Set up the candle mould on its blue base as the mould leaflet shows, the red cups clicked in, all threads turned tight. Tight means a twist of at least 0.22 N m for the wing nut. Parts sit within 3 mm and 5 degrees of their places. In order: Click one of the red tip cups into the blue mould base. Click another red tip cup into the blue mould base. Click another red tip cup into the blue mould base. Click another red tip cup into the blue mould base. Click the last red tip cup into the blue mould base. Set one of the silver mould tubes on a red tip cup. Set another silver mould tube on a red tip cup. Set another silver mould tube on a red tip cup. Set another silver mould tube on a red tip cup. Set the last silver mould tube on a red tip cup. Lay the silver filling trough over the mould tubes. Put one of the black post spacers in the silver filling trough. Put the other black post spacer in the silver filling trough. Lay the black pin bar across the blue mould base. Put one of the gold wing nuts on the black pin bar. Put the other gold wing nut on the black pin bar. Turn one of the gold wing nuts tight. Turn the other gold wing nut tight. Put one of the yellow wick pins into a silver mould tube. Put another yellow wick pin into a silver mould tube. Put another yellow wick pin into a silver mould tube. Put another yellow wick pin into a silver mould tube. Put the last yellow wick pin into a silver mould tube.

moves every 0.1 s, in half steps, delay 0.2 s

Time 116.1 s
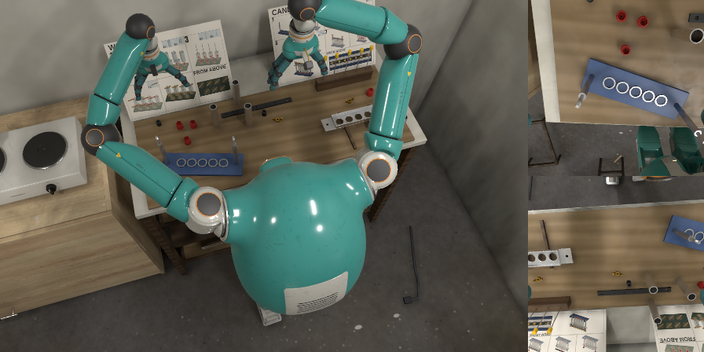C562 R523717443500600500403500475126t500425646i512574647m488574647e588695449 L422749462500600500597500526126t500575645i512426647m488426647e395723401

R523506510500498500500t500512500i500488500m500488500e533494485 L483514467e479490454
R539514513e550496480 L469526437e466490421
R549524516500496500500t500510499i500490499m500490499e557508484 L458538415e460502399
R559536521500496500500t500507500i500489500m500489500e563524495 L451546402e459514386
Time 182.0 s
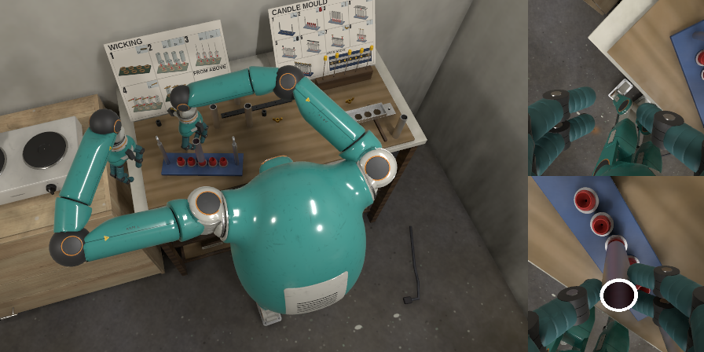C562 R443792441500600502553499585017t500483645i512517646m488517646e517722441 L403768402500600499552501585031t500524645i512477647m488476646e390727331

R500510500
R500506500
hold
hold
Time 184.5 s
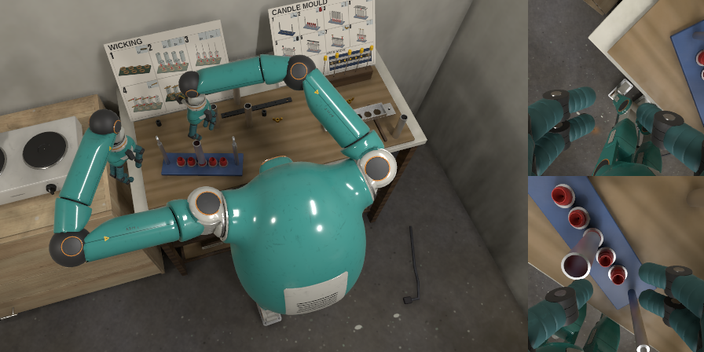C562 R452786449500600502553499585034t500474645i512525647m488525647e524716446 L403768402500600499552501585031t500524645i512477647m488476646e390727331

R586500585
R586500585
R584502585498500498500
R574510574
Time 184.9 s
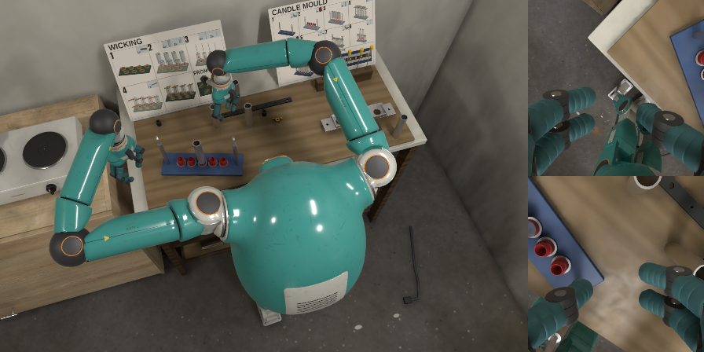C562 R470785468499600501553500585034t500474645i512525647m488525647e542715456 L403768402500600499552501585031t500524645i512477647m488476646e390727331

R558524559
R537532537e525512512
R517532517
R504522504
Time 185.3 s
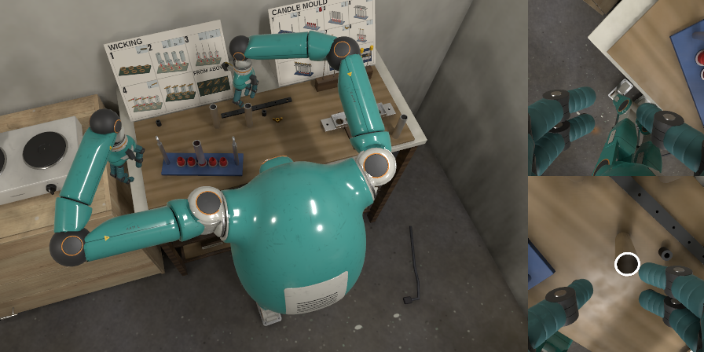C562 R485789483500600500553500585034t500474645i512525647m488525647e556718463 L403768402500600499552501585031t500524645i512477647m488476646e390727331

R500512500
hold
hold
R496512500
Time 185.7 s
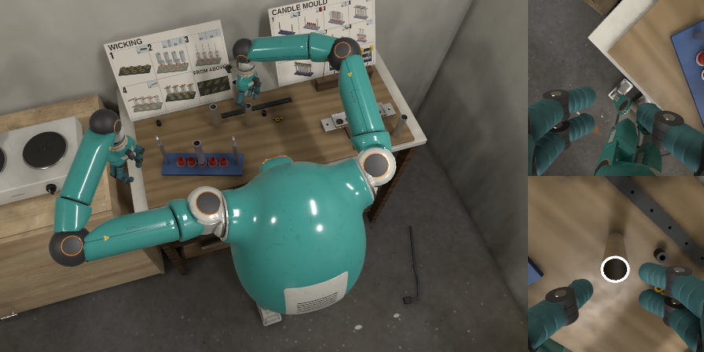C562 R486793484500600500552500585034t500474645i512525647m488525647e557719464 L403768402500600499552501585031t500524645i512477647m488476646e390727331

R494524500
R494532502
R496532502
R498532500
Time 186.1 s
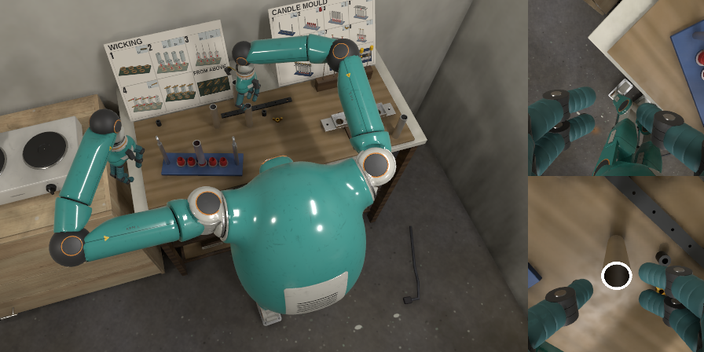C562 R485796484500600500553500585034t500474645i512525647m488525647e556721464 L403768402500600499552501585031t500524645i512477647m488476646e390727331

R500526500
R500514500
hold
hold
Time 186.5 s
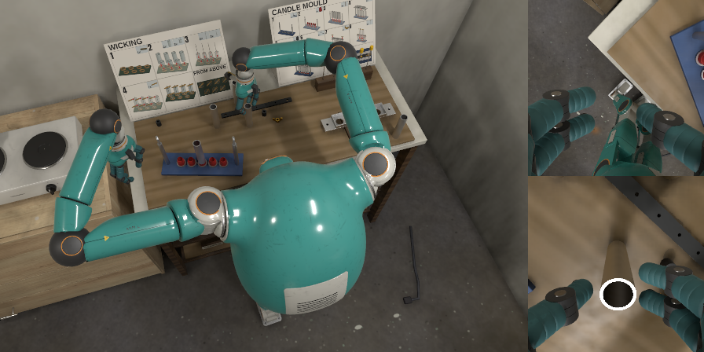C562 R485802484500600500552500585034t500474645i512525647m488525647e555724466 L403768402500600499552501585031t500524645i512477647m488476646e390727331

Rt500504500i500496500m500496500
Rt500505500i500495500m500495500
hold
Rt500505500i500495500m500495500
Rt500505500i500495500m500495500
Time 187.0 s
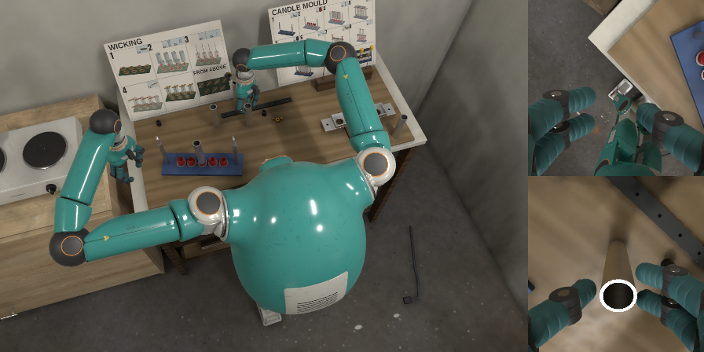C562 R485803484500600500552500585028t500477645i512522647m488522647e555725466 L403768402500600499552501585031t500524645i512477647m488476646e390727331

Rt500505500i500495500m500495500
Rt500500501i500495500m500495500
Rt500503499i500498499m500498499
Rt500508497i500495498m500495498
Rt500514495i500493497m500492497
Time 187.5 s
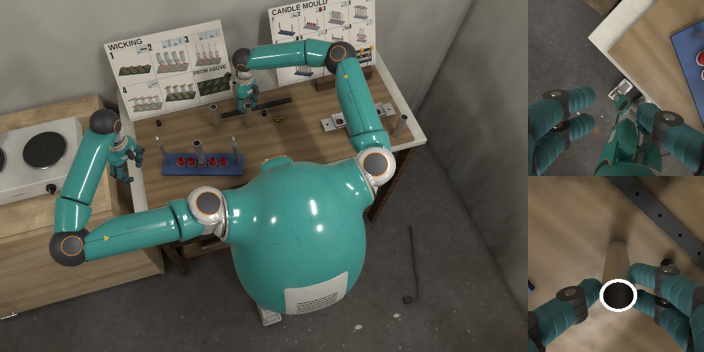C562 R485803484500600500552500585020t500481646i512517647m488518647e555725466 L403768402500600499552501585031t500524645i512477647m488476646e390727331

R500498500t500514495i500491497m500491497
R498484498i500490497m500490497
R494468494t500513495
R480462476m500489497
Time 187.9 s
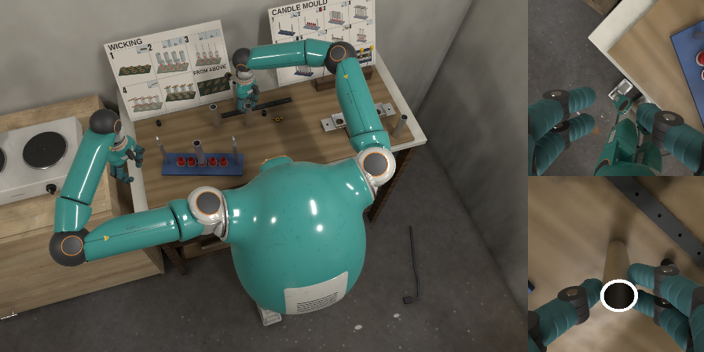C562 R485803484500600500552500585017t500483645i512517646m488518647e555725466 L403768402500600499552501585031t500524645i512477647m488476646e390727331

R463464455m500489496e471472482
R443472431e454474474
R428478416e440480469
R423478408e433484465
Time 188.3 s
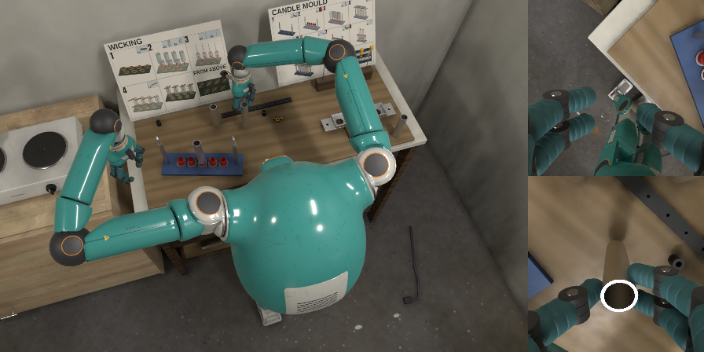C562 R481795479500600500552500585017t500483645i512516647m488517647e552720463 L403768402500600499552501585031t500524645i512477647m488476646e390727331

R423480408e429490460
R425480412e431492457
R432482418e437492455
R450488440
